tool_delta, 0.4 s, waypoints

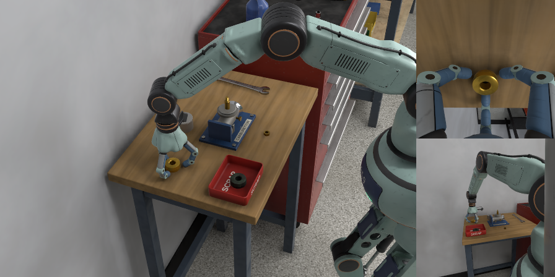R -154 1050 1084, 0 100 0, 59 0 -81, 54, tips 0 -35 136, 30 18 136, -30 18 136. Base. Camera 1054, -3 66 75, 100 5 0

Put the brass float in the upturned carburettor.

R500500501500500500488t500506496i493497496m506496496 B500500500
